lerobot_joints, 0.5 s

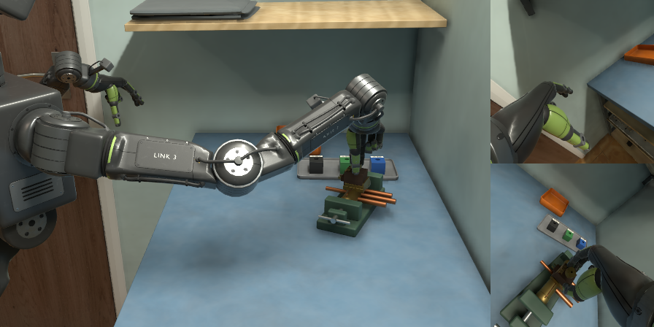R joints 72 48 -27 46 71 -86 -45, 600 -485 119, 1 0 -100, 86 51 1, 32, tips 15 25 124, 24 73 126, 6 71 126, -10 40 66, -21 39 59. L joints 47 38 -33 137 27 -110 75, 460 179 138, 29 -19 -94, -90 -38 -20, 96, tips 15 12 123, 24 -105 124, 6 -106 125, -10 -40 67, -21 -39 59. Torso joints 332. Base. Camera -425 -1142 653, 65 64 -40, 69 -72 -3
{"right_j1.pos": 71.7, "right_j2.pos": 47.5, "right_j3.pos": -26.7, "right_j4.pos": 45.6, "right_j5.pos": 70.8, "right_j6.pos": -86.2, "right_j7.pos": -45.0, "right_grip.pos": 33, "right_thumb_x.pos": 14.7, "right_thumb_y.pos": 25.0, "right_thumb_z.pos": 124.4, "right_index_x.pos": 24.2, "right_index_y.pos": 73.2, "right_index_z.pos": 126.0, "right_middle_x.pos": 5.9, "right_middle_y.pos": 71.0, "right_middle_z.pos": 125.5, "right_ring_x.pos": -10.1, "right_ring_y.pos": 40.1, "right_ring_z.pos": 65.9, "right_little_x.pos": -21.2, "right_little_y.pos": 39.4, "right_little_z.pos": 59.4, "left_j1.pos": 47.0, "left_j2.pos": 38.5, "left_j3.pos": -33.1, "left_j4.pos": 136.6, "left_j5.pos": 27.3, "left_j6.pos": -110.3, "left_j7.pos": 75.3, "left_grip.pos": 100, "left_thumb_x.pos": 15.1, "left_thumb_y.pos": 12.3, "left_thumb_z.pos": 123.0, "left_index_x.pos": 23.9, "left_index_y.pos": -105.4, "left_index_z.pos": 124.4, "left_middle_x.pos": 5.9, "left_middle_y.pos": -106.2, "left_middle_z.pos": 125.3, "left_ring_x.pos": -9.9, "left_ring_y.pos": -39.7, "left_ring_z.pos": 66.5, "left_little_x.pos": -20.9, "left_little_y.pos": -38.5, "left_little_z.pos": 59.3, "t1.pos": 331.7, "forward.pos": 0.0, "left.pos": 0.0, "turn_left.pos": 0.0}

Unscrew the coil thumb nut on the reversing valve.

{"right_j1.pos": 73.6, "right_j2.pos": 45.4, "right_j3.pos": -27.5, "right_j4.pos": 42.1, "right_j5.pos": 69.9, "right_j6.pos": -85.7, "right_j7.pos": -46.1, "right_grip.pos": 29, "right_thumb_x.pos": 14.6, "right_thumb_y.pos": 25.3, "right_thumb_z.pos": 123.7, "right_index_x.pos": 23.7, "right_index_y.pos": 68.8, "right_index_z.pos": 125.2, "right_middle_x.pos": 6.8, "right_middle_y.pos": 65.1, "right_middle_z.pos": 124.3, "right_ring_x.pos": -10.2, "right_ring_y.pos": 40.2, "right_ring_z.pos": 65.7, "right_little_x.pos": -20.8, "right_little_y.pos": 39.5, "right_little_z.pos": 59.5, "left_j1.pos": 47.1, "left_j2.pos": 38.3, "left_j3.pos": -33.2, "left_j4.pos": 136.5, "left_j5.pos": 27.2, "left_j6.pos": -110.3, "left_j7.pos": 75.3, "left_grip.pos": 100, "left_thumb_x.pos": 15.0, "left_thumb_y.pos": 11.9, "left_thumb_z.pos": 123.1, "left_index_x.pos": 23.5, "left_index_y.pos": -105.5, "left_index_z.pos": 124.3, "left_middle_x.pos": 5.5, "left_middle_y.pos": -106.2, "left_middle_z.pos": 125.3, "left_ring_x.pos": -10.0, "left_ring_y.pos": -39.8, "left_ring_z.pos": 66.5, "left_little_x.pos": -21.2, "left_little_y.pos": -38.7, "left_little_z.pos": 59.7, "t1.pos": 331.7, "forward.pos": -0.4, "left.pos": 0.2, "turn_left.pos": 0.0}
